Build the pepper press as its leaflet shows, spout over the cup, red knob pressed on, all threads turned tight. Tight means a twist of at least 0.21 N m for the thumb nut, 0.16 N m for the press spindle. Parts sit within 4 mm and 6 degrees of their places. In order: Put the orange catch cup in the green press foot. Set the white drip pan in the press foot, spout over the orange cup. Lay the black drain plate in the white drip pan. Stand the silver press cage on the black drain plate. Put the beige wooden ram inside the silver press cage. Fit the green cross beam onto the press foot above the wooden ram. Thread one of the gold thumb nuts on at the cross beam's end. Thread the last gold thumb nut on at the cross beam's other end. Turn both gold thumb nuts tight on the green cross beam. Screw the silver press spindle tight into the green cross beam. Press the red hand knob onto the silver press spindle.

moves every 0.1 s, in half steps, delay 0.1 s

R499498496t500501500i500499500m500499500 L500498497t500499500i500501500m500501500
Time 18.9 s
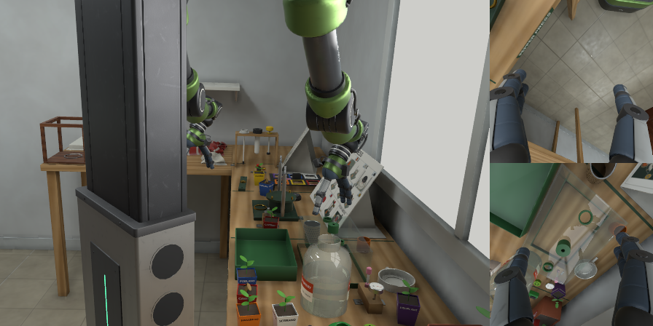C516 R570616556500600500575500566126t500425646i512574647m488574647e550535491 L457616643500600500425500434126t500575645i512426647m488426647e458542571

R510496502504508496500t500509500i500491500m500491500 L497496508508494500500t500491500i500509500m500509500
R527494510509518489500t500512500i500488500m500488500 L494494528521486499500t500488500i500512500m500512500
R549488514513534479500t500511500i500489500m500489500 L486486546537472501500t500489500i500511500m500511500
R568480513516548473500t500510499i500490499m500490499 L480478560548456501500t500489500i500511500m500511500
R579468496513564471500t500511500i500489500m500489500 L473468559552442500500t500489500i500511500m500511500
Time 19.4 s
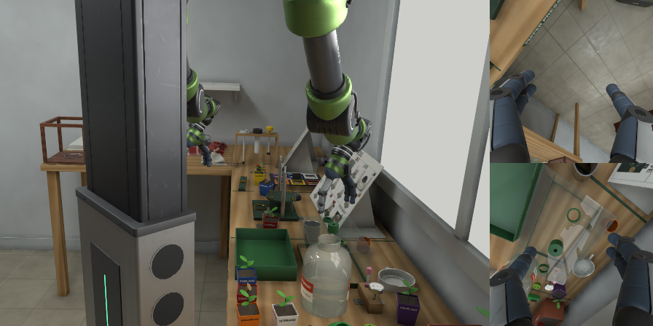C516 R576614558509599505584490554103t500439646i512559647m488559647e550537488 L455614650498599516434510426103t500561646i512440647m488440647e457543569

R584454475509576472500t500511500i500489500m500489500 L465460550554430498500t500489500i500511500m500511500
R580444451505584476500t500512500i500488500m500488500 L457452539551422498500t500489500i500511500m500511500
R574436435503586480500t500511500i500489500m500489500 L451446530548418495500t500499500i500501500m500501500
R561430425502588484500t500511500i500489500m500489500 L447444517544414494500t500485499i500511500m500511500
R550428419502590487500t500505500i500496500m500496500 L446442507543414492500t500497500i500504500m500504500
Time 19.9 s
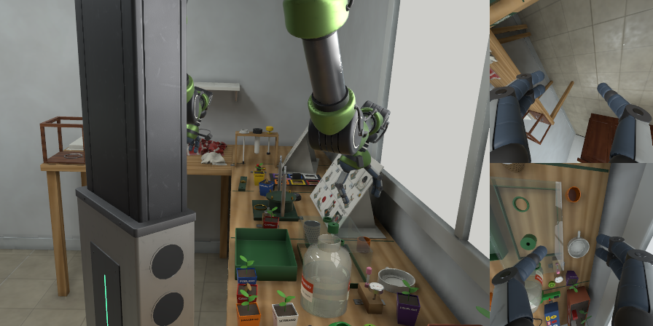C516 R593604550527596498596473501068t500457646i512542647m488542647e550545476 L446605660483588544479541411078t500548646i512453647m488453647e454547564

R537426415504590490500t500523496i500483498m500483498 L446442496540412490500t500497500
R527426413506590494500t500504499i500497499m500497499 L447442488537412489500t500502500
R516424413509590497500t500522494i500481496m500481496 L448444478534410487500
R507424415514590500500t500493502i500504501m500504501 L450444468531410484500
R496422418517590503500t500492502 L456446459529410481500
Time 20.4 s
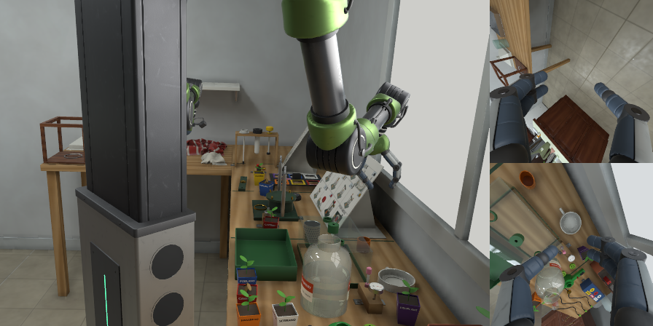C516 R598589533525596486577471443035t500475643i512527645m488527645e548552464 L435594658460578548534561429071t500544646i512456647m488456647e451550558

R486422419520588506500 L460446455529410478500
R475418419521588510500 L466448450526410475500
R466418421524586513500 L471450444526410472500
R460420430524578516500 L480452439523410469500
R459428440525568518500 L487454435521412466500
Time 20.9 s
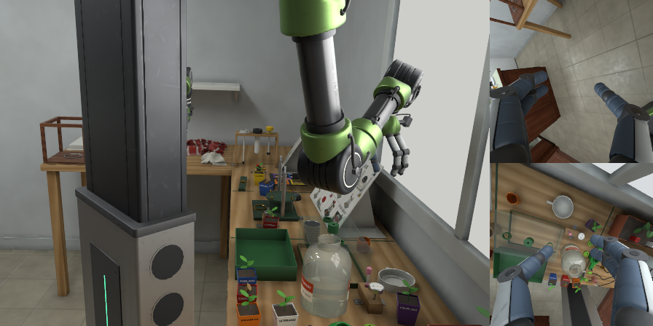C516 R594573518511599490531487406056t500463646i512536647m488536647e542557451 L428584648447579533576561477071t500545646i512456647m488456647e448554551

R461438451521556516500 L497456431518414464500
R467452463518544513500 L507456427515414461500
R476466475513530510500 L519456424512416455500
R486482486 L526454423510416452500
R495492491 L537452423507418449500
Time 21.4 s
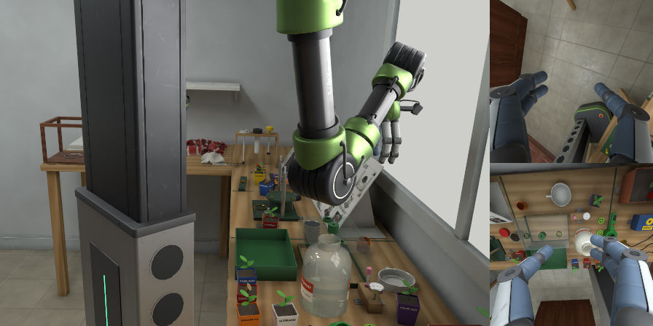C516 R587563511500600500503500400056t500463646i512536647m488536647e538559445 L430575633458590513587536533071t500545646i512456647m488456647e447556543

L545450423504420446500
L551448426503428445500
L551450432500436448500
L545456443500448456500
L538464456498460466500
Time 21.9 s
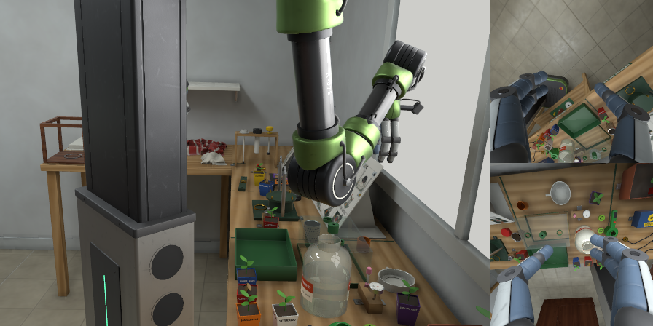C516 R587563511500600500502500400056t500463646i512536647m488536647e538559445 L440566620489599501568506573071t500545646i512456647m488456647e446559536

L527474471499474476500
L515484483
hold
hold
hold
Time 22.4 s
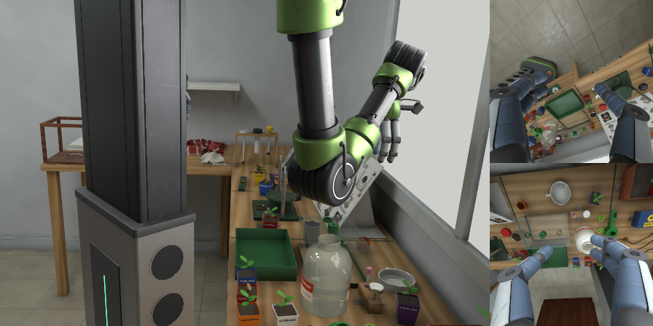C516 R587563511500600500502500400056t500463646i512536647m488536647e538559445 L444563616500600500560500580071t500545646i512456647m488456647e447559534

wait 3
R499498493 L500498494
hold
hold
L499496496
hold
hold
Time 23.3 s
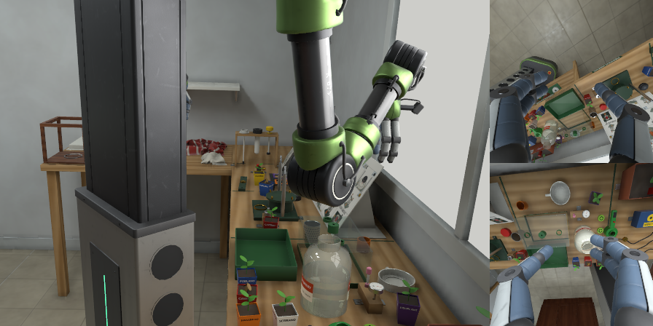C516 R587563511500600500502500400056t500463646i512536647m488536647e538559445 L444563616500600500560500580071t500545646i512456647m488456647e447559534

hold
B500502500
B500508501
B500516502
B500524503
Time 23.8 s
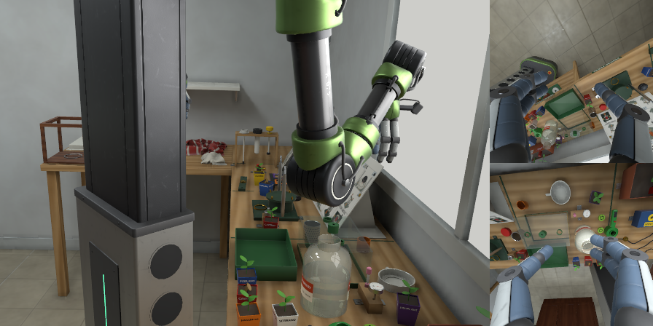C516 R585563513499600501503501400056t500463646i512536647m488536647e536559447 L442562618499600501559500580071t500545646i512456647m488456647e444559536

L491504505499500499500 B501531504
B501539504
B501545505
B500550506
B500555507
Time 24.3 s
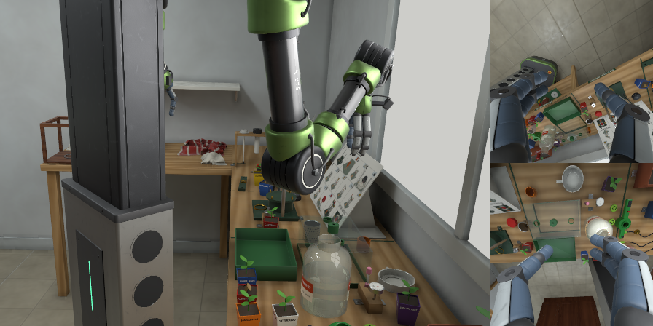C516 R570563531500600500504500400056t500463646i512536647m488536647e523559465 L425563634500600500558500581071t500545646i512456647m488456647e429559552

B500559507
B501561507
B501563507
B501564507
B500564507
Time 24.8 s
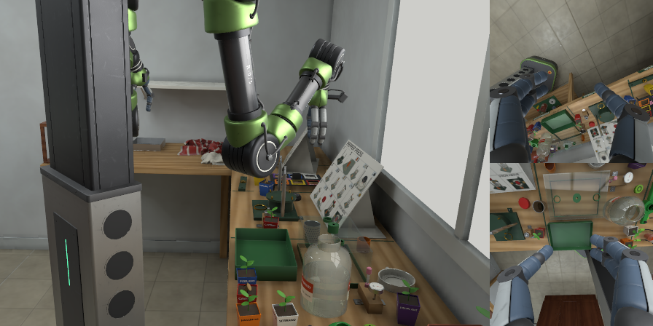C516 R544563561500600500507500400056t500463646i512536647m488536647e501559491 L396563660500600500556500583071t500545646i512456647m488456647e405559575

B500563507
B500561507
B501557507
B501553507
B501548506
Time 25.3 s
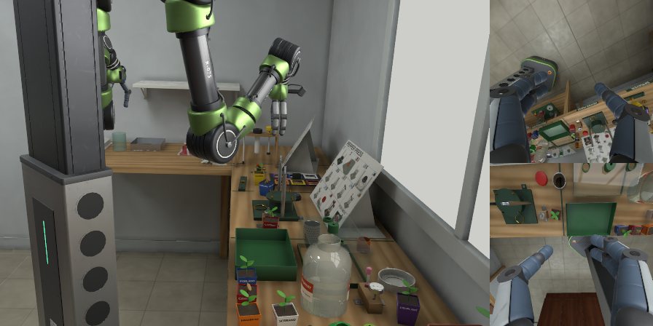C516 R523563584500600500510500400056t500463646i512536647m488536647e479559515 L372563679500600500554500584071t500545646i512456647m488456647e381559597

B500542505
B500536504
B500529503
B501521502
B501513502
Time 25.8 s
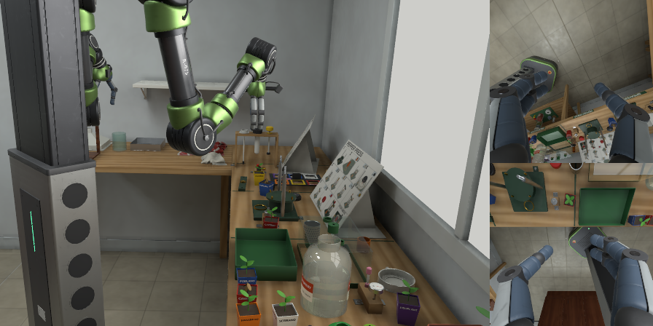C516 R509563599500600500511500401056t500463646i512536647m488536647e466559528 L357563691500600500553500585071t500545646i512456647m488456647e367559609

hold
hold
hold
hold
hold
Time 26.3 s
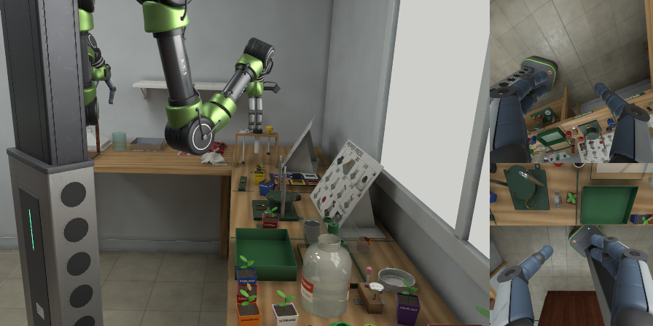C516 R509563599500600500511500401056t500463646i512536647m488536647e466559530 L357562691500600500552500585071t500545646i512456647m488456647e366559610

hold
hold
hold
hold
hold
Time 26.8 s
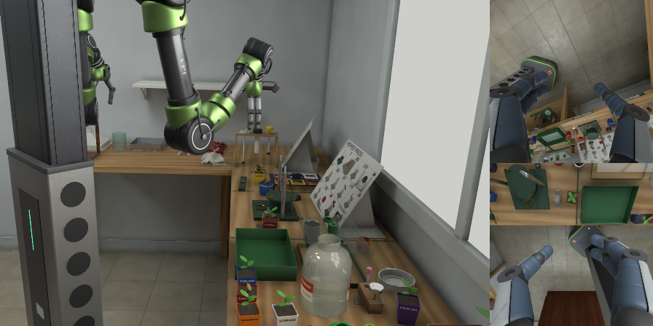C516 R508563600500600500511500401056t500463646i512536647m488536647e466559530 L356563692500600500552500585071t500545646i512456647m488456647e366559611

hold
R500504497 L500504497
R499514499e501514501 L499514499e500514500
R499526499e501528501 L499526499e500528500
R500540497e501544501 L500540497e500544503
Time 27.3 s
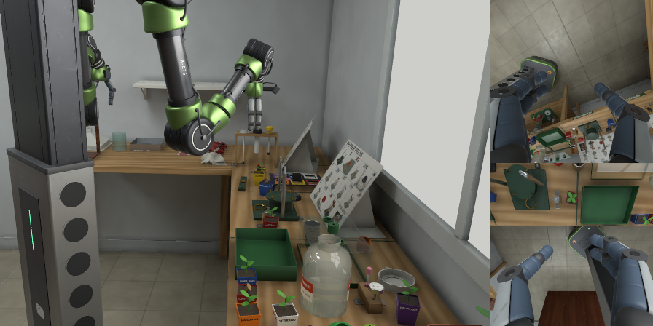C516 R509565600500600500511500401056t500463646i512536647m488536647e465561530 L357565692500600500552500585071t500545646i512456647m488456647e366561610

R500552497e500552500 L500550497e500552500
R500564497e497556497 L500562497e502556496
R499564496e496558496 L499564496e503558494
R499562496e497558497 L499562496e502558496
R500558497e499558499 L499558496e501558499
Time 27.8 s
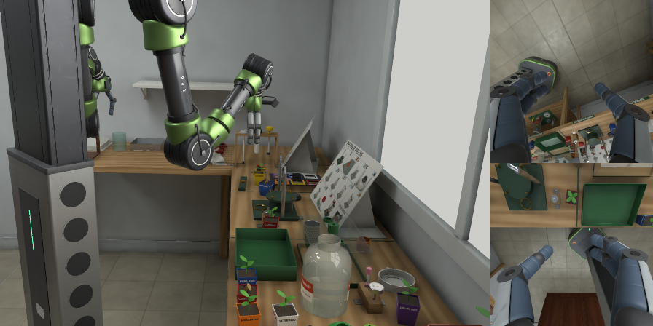C516 R509577600500600500511500401056t500463646i512536647m488536647e465572529 L357577692500600500552500585071t500545646i512456647m488456647e367572610

R500558497e500556500 L500556497e500556500
R500554497e501556501 L500554497e501556501
R500554497e501556501 L500554497e500556503
R500554497e501556501 L500554497e500556500
R500554497e501556501 L500552497e500556503
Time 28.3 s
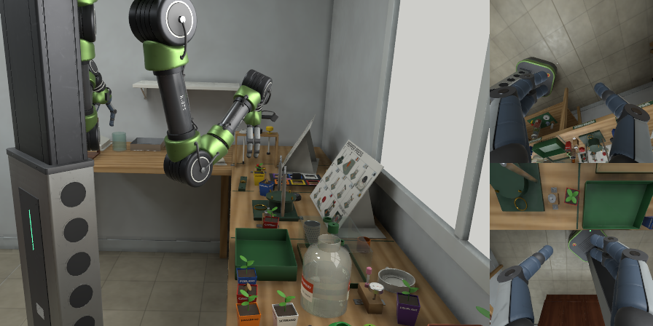C516 R509590600500600500511500401056t500463646i512536647m488536647e465583529 L357589692500600500552500585071t500545646i512456647m488456647e367583609

R500554497e501556501 L500554497e500556503
R500556497e501556501 L500554497e500556503
R500556497e501556501 L500556497e500556500
R500556497e501556501 L500554497e500556500
R499554499e501556501 L500552497e500556503
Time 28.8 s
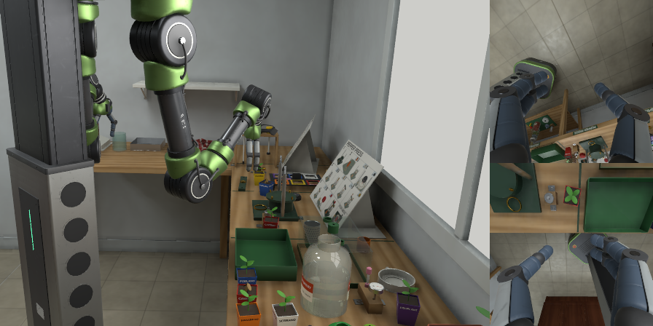C516 R509601600500600500511500401056t500463646i512536647m488536647e465595529 L357601692500600500552500585071t500545646i512456647m488456647e367594609

R499554499e501556501 L499552499e500556503
R499554499e501556501 L499554499e500556500
R500554497e501556501 L499554499e500556500
R500554497e501556501 L500554497e500556500
R500550497e503556503 L500550497e500556503
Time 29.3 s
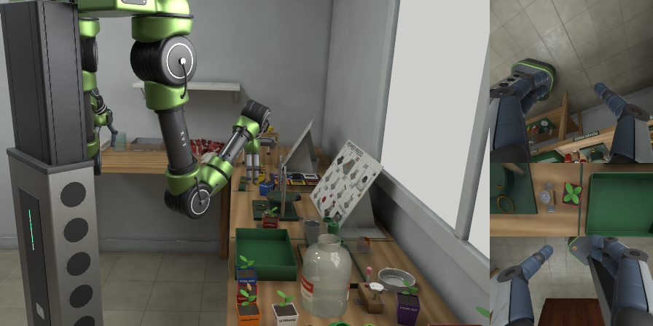C516 R509611600500600500511500401056t500463646i512536647m488536647e465606529 L357611692500600500552500585071t500545646i512456647m488456647e367606610

R500542497e507554507 L500542497e497554508
R500530497e506542506 L500528497e497542508
L500516497
hold
hold
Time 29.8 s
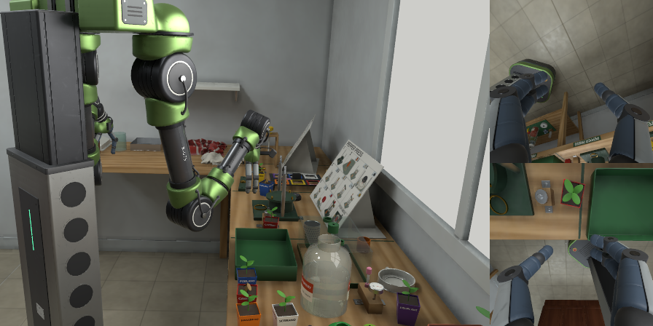C516 R509617600500600500511500401056t500463646i512536647m488536647e466613530 L357617692500600500553500585071t500545646i512456647m488456647e366613611

hold
hold
hold
R521500491500502500500
R547500485500506500500
R580500476500508500500
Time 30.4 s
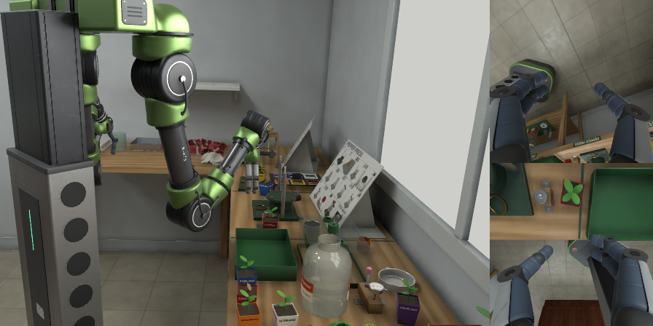C516 R510617599500600500511500401056t500463646i512536647m488536647e467613530 L357617692500600500552500585071t500545646i512456647m488456647e366613611

R602500471500510500500 L500498497
R620500466500510500500
R628502463500512500500
R632500462501510499500
R634500460501508499500
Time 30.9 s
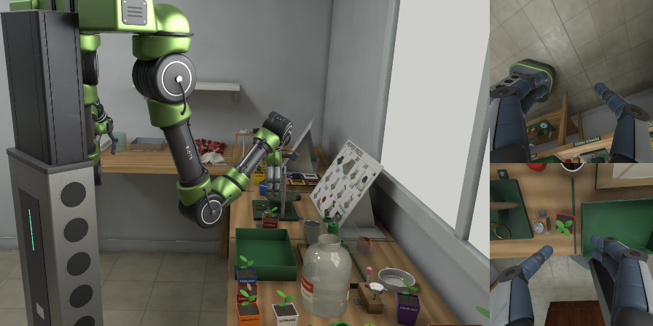C516 R532617594499600500504500400056t500463646i512536647m488536647e478610533 L357617692500600500552500585071t500545646i512456647m488456647e366613611

R634500460500506497500
R635500462499506499500
R635500462
R635498462
R634498460
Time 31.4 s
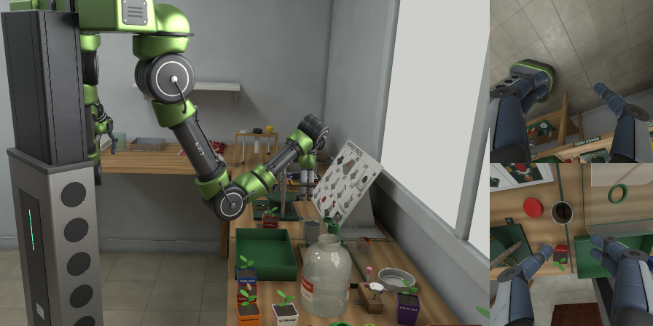C516 R562618586499600500499500400056t500463646i512536647m488536647e494603535 L357617692500600500552500585071t500545646i512456647m488456647e366613611

R634500460
R634500460
R635502462
R634506463500498497500
R630510462500496497500
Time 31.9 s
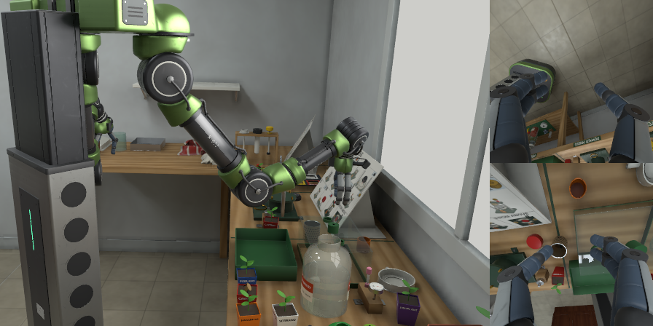C516 R587618579499600500499500400056t500463646i512536647m488536647e513591535 L357617692500600500552500585071t500545646i512456647m488456647e366613611

R615520467
R595530472501496499500
R560540481
R531542489
R510532496
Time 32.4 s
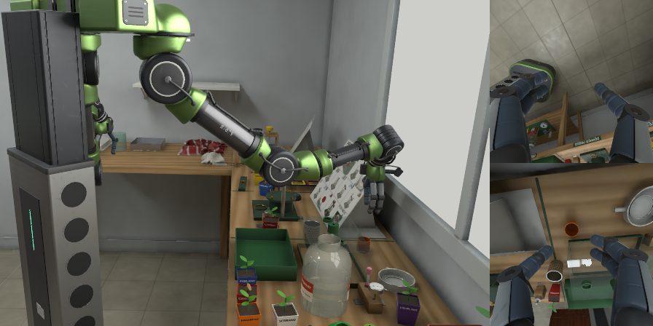C516 R607624574499600500502500400056t500463646i512536647m488536647e525578534 L357617692500600500552500585071t500545646i512456647m488456647e366613611

hold
hold
hold
hold
hold
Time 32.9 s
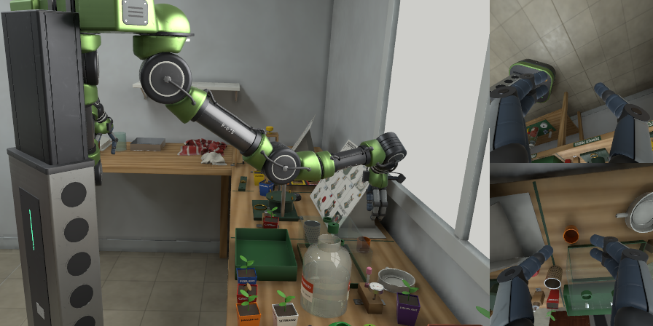C516 R608627574500600500502500400056t500463646i512536647m488536647e525578534 L357617692500600500552500585071t500545646i512456647m488456647e366613611

hold
hold
R496498501
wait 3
R486518500499496499500
R477542500499494499500
R472568499499492499500
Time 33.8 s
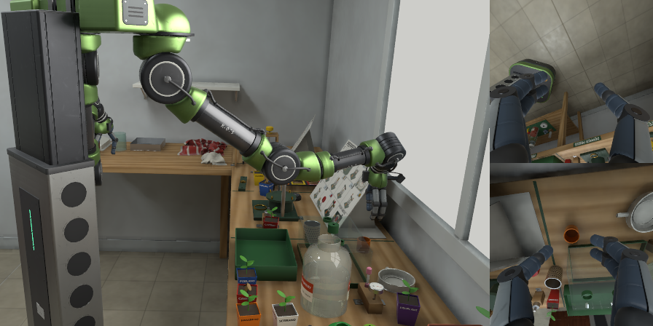C516 R607628574500600500503500400056t500463646i512536647m488536647e524580534 L357617692500600500552500585071t500545646i512456647m488456647e366613611

R475578499500492500500
R483576500
R490562498
R494540500
hold
